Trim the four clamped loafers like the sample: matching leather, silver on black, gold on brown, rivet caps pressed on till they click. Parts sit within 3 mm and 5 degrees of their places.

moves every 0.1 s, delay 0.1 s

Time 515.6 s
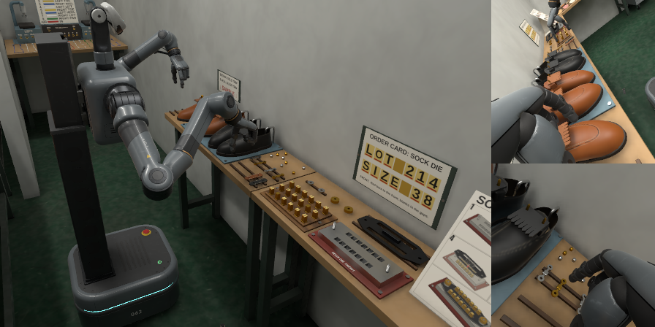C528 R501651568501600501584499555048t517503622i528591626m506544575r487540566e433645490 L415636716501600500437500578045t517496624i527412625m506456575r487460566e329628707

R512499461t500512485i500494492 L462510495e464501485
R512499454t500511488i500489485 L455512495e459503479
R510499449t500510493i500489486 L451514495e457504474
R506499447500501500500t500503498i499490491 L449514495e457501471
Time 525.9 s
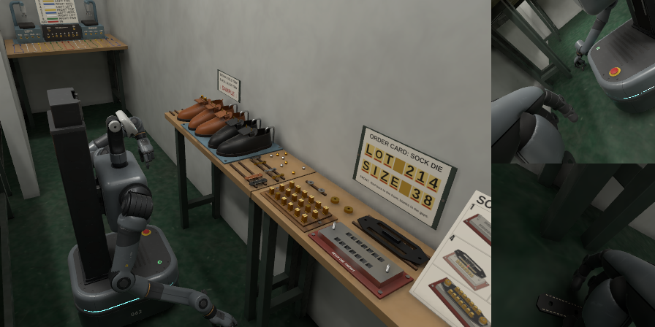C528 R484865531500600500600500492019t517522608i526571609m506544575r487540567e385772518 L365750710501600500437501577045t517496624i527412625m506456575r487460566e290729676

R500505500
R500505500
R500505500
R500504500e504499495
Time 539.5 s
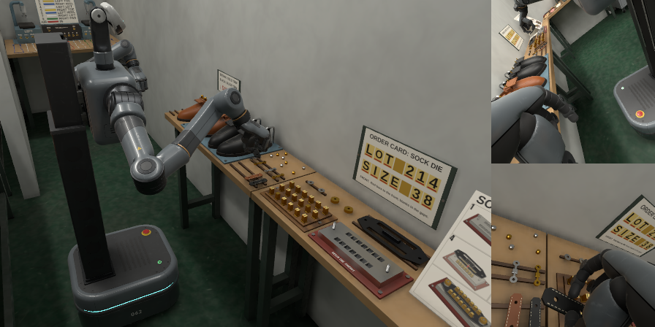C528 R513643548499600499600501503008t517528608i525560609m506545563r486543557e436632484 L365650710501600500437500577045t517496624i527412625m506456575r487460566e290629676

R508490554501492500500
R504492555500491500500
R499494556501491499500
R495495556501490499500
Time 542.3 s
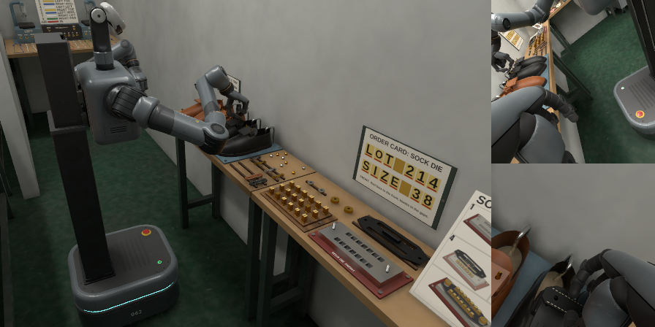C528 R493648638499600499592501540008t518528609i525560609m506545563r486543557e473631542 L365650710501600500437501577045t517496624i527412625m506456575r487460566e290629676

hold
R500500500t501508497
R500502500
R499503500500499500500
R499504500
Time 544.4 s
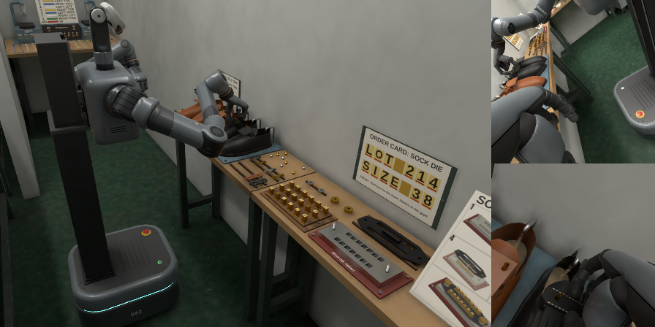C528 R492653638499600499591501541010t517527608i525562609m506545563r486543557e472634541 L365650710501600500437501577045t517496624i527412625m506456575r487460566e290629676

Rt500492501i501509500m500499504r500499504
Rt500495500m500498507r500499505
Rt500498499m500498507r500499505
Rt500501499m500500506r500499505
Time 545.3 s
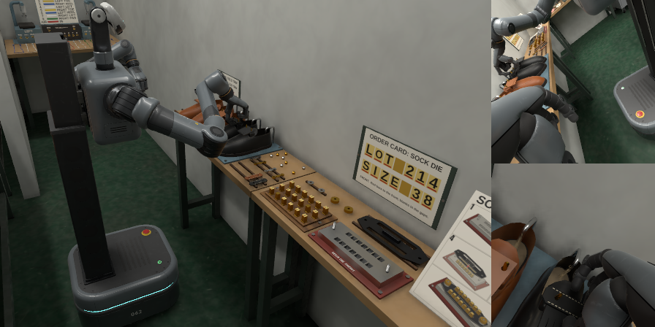C528 R492653638499600499591501541019t517522608i526571609m506544574r487541566e472633541 L365650710501600500437501577045t517496624i527412625m506456575r487460566e290629676

R500490500
R499484500
R499482499
R500486500
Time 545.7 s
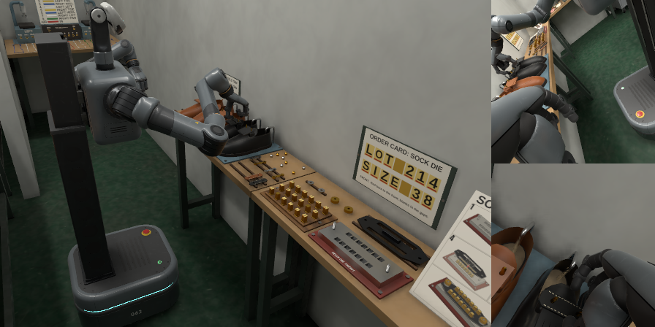C528 R492648638499600499591501541019t517522608i526571609m506544575r487541567e473632542 L365650710501600500437501577045t517496624i527412625m506456575r487460566e290629676

R500493500
hold
hold
hold
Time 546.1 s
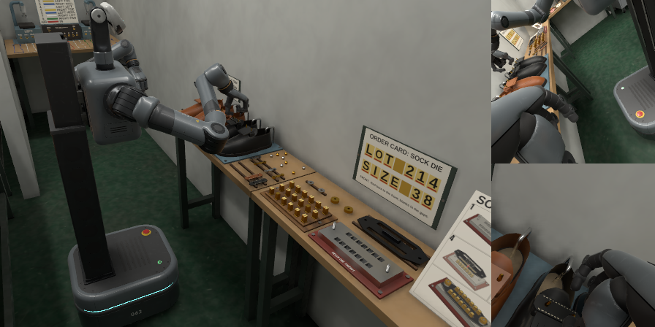C528 R492645638499600499591501541019t517522608i526571609m506544575r487541567e473631543 L365650710501600500437501577045t517496624i527412625m506456575r487460566e290629676

Rt500500501i500501502
Rt500495507i501508509
Rt499483514i501521515
Rt500472513i502527512
Rt500473507i502521505
hold
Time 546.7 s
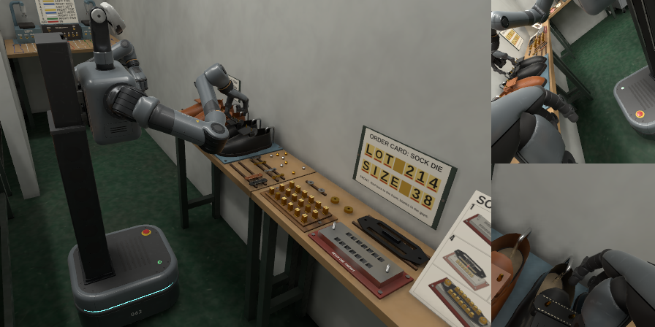C528 R492645638499600499591501541046t516506622i528592625m506544575r487541567e473631543 L365650710501600500437501577045t517496624i527412625m506456575r487460566e290629676

Ri500506499
Rt500497499
hold
hold
hold
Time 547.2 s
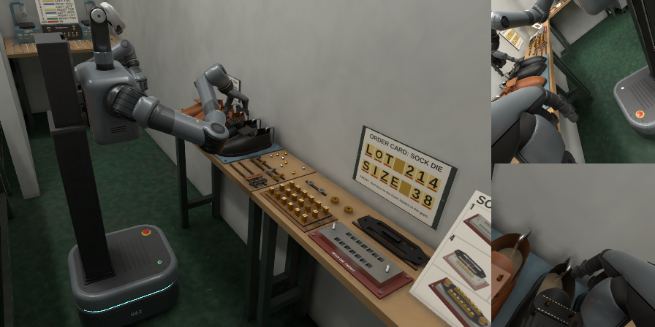C528 R492645638499600499591501541070t517487622i529604624m506544575r487541567e473631543 L365650710501600500437501577045t517496624i527412625m506456575r487460566e290629676

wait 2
R500491499500498500500t500507502i500498501
R500483497500495500500t500509502i499495501
R500481491500489500500e503490487
R499484484500484500500t500503500i500496500
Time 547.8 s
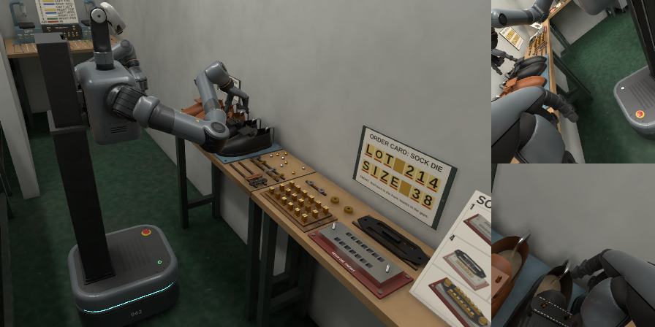C528 R492642637499600499590501544064t517492623i529601625m506544575r487541567e474630542 L365650710501600500437501577045t517496624i527412625m506456575r487460566e290629676

R500491478500481500500t500504501i500497501m500500499r500500499
R500499475500481500500t500500499i500499500m500500501r500499500
R499504475500481500500t500502500i500498500m500499500
R499506477500481500500t500505501i500495501m500500498r500500499
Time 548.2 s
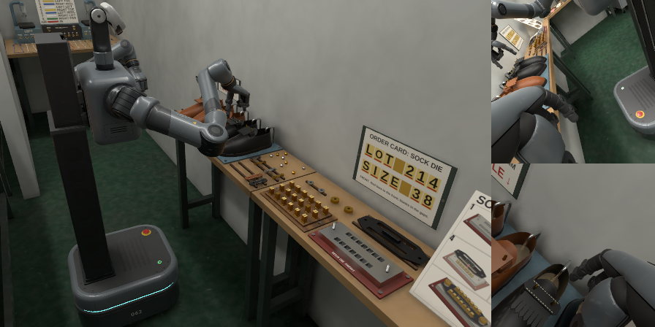C528 R492638627500600498573501568056t517497624i528596626m506544575r487540566e472628526 L365650710501600500437501577045t517496624i527412625m506456575r487460566e290629676

R500506478500481501500t500499500i500500499m500501500r500501500
R500505479500481501500m500500501
R499505479500481500500t500496499r500500501
R499505479500481500500
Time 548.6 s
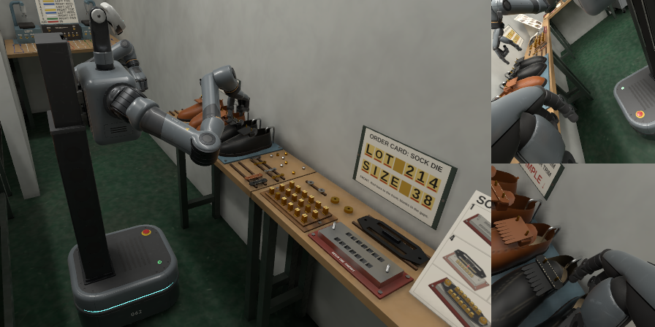C528 R492641618501600499550501587056t517497624i528595625m506544575r487541566e467629514 L365650710501600500437501577045t517496624i527412625m506456575r487460566e290629676

R500505479500481501500
R500506480500481501500
R500506481500481501500
R501505481500481500500
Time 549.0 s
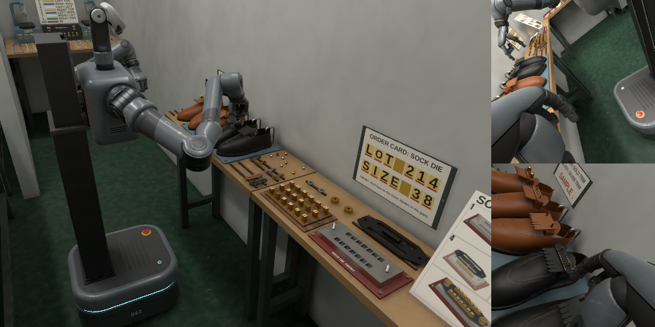C528 R492643609501600499523500597057t517496623i528596625m506543575r487540567e462628505 L365650710501600500437501577045t517496624i527412625m506456575r487460566e290629676

R501504481500481500500
R501505481500482501500
R501505481500481501500
R502505481500481500500
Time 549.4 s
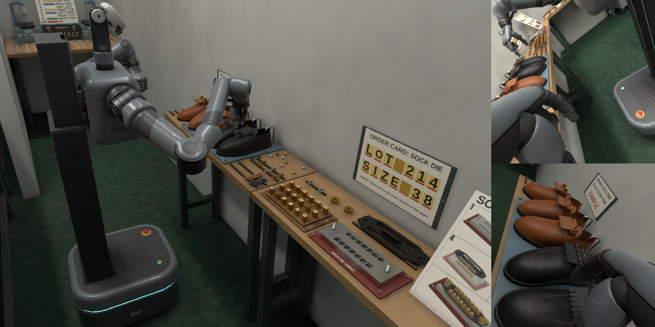C528 R493645601501600500495500600057t517496623i528596625m506543575r487540567e459628502 L365650710501600500437501577045t517496624i527412625m506456575r487460566e290629676

R503505481500481500500
R503505482500481500500
R503505482499481501500
R504505482499481501500
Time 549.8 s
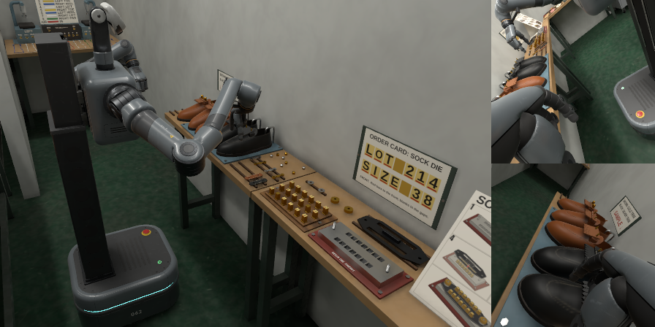C528 R494647593501600501467499594057t517496623i528596625m506543575r487540567e458629501 L365650710501600500437501577045t517496624i527412625m506456575r487460566e290629676

R504505483500481500500
R504505483500481500500
R504505482500481500500
R505505482499481501500
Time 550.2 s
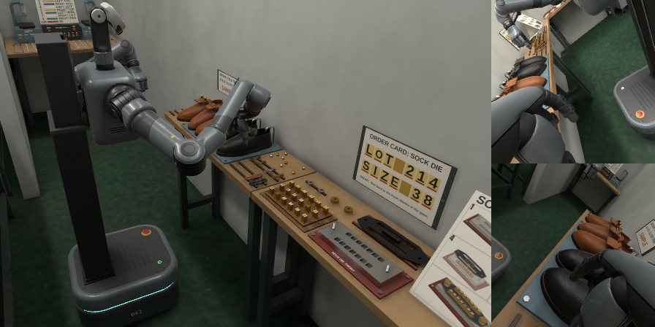C528 R496650585501600501441499581057t517496623i528596625m506543575r487540567e459629502 L365650710501600500437501577045t517496624i527412625m506456575r487460566e290629676

R506506482499481501500e506494504
R506505483499481500500e506485500
R506505483500482500500e506479498
R507505482500482500500e506477498
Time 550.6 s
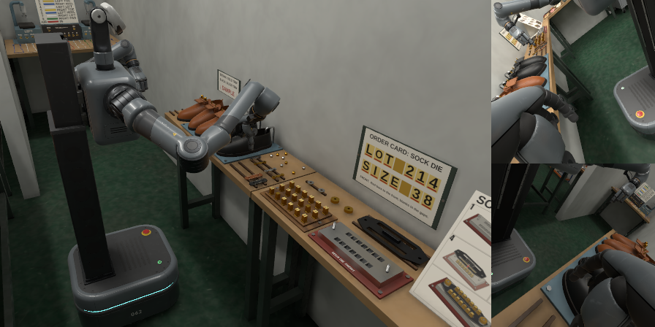C528 R498652578500600501421500561057t517496623i528596625m506543575r487540567e462624503 L365650710501600500437501577045t517496624i527412625m506456575r487460566e290629676

R508506482500481500500e507479501
R508506482500481500500e507479502
R509506482499481500500e506482503
R509505482499482500500e506483504
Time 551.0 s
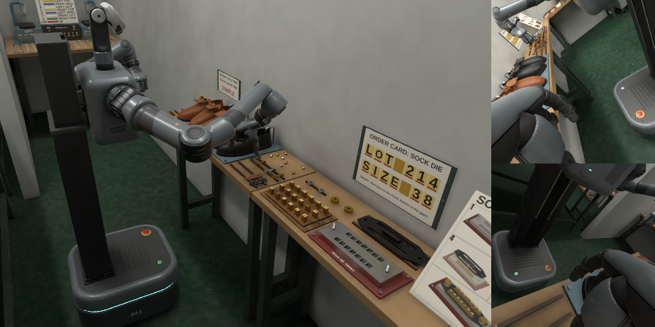C528 R502655570500600501407499536057t517496623i528596625m506543575r487540567e464615503 L365650710501600500437501577045t517496624i527412625m506456575r487460566e290629676

R509505482500482500500e506485505
R510506482500481500500e505486505
R510507481500481500500e506485506
R510507481500481500500e505486505
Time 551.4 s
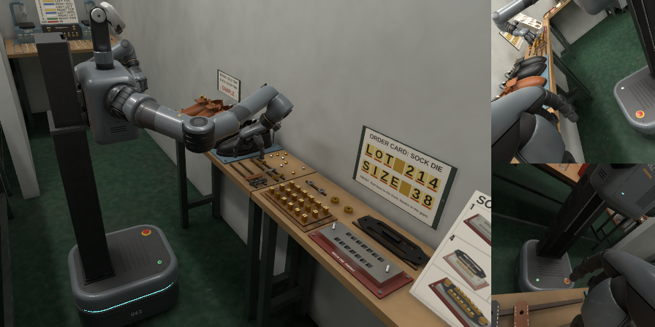C528 R505657563499600501401499512057t517496623i528596625m506543575r487540567e466610505 L365650710501600500437501577045t517496624i527412625m506456575r487460566e290628676

R511506480499481500500e504484504
R511507479499481500500e504483504
R511509480500481500500e503486504 Le500498500
R510513482500482500500e502491504 Le499499500
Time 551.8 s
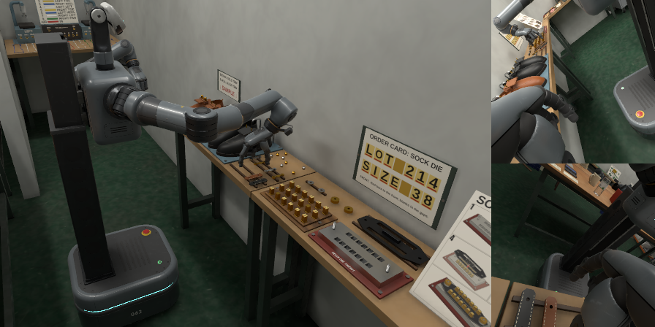C528 R511661553498600500402498480057t517496623i528596625m506543575r487540567e468602507 L365650710501600500437501577045t517496624i527412625m506456575r487460566e290628676

R506515488500485499500e502494503
R503514495500489499500e502496503
R501509499499493500500
hold
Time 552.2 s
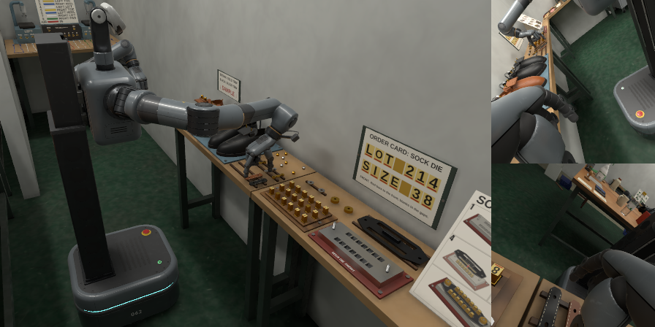C528 R513667549499600500408499461057t517496623i528596625m506543575r487540567e469600509 L365650710501600500437501577045t517496624i527412625m506456575r487460566e290628676

hold
hold
R500504496
R500509493
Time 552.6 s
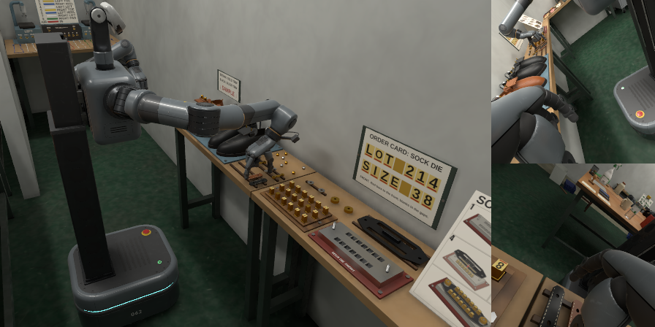C528 R513667549499600499409498459057t517496623i528596625m506543575r487540567e469601509 L365650710501600500437501577045t517496624i527412625m506456575r487460566e290628676

R500512494
R500512496500500499500
R500510498
R500508499
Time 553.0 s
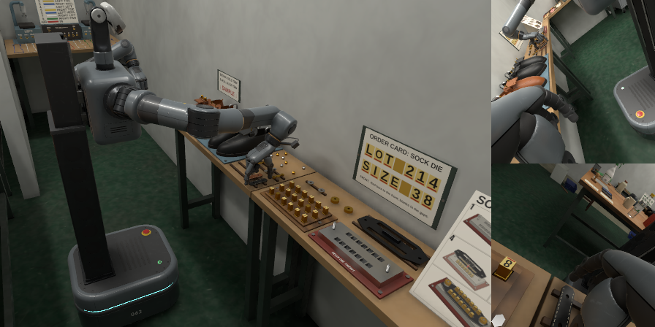C528 R513673547499600499409499459057t517496623i528596625m506543575r487540567e469602508 L365650710501600500437501577045t517496624i527412625m506456575r487460566e290628676

hold
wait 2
Rt500504500i500496500
Rt500506500i499494500
Rt500506500i499494500
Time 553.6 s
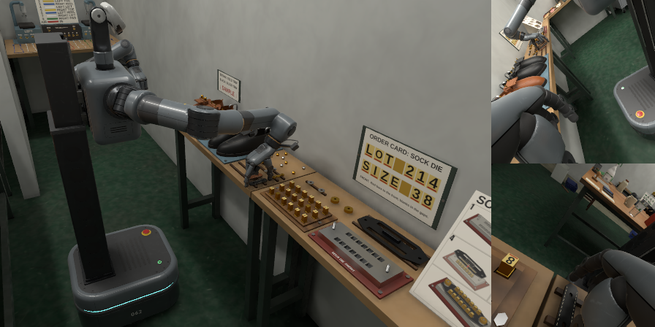C528 R513674546499600499409499459054t517498623i528594625m506543575r487540567e469603508 L365650710501600500437501577045t517496624i527412625m506456575r487460566e290628676

Rt500506500i500494500
Rt500506500i500494500
Rt500504500i500496500m500500499
Rt500509501i499490501m500500497r500500498
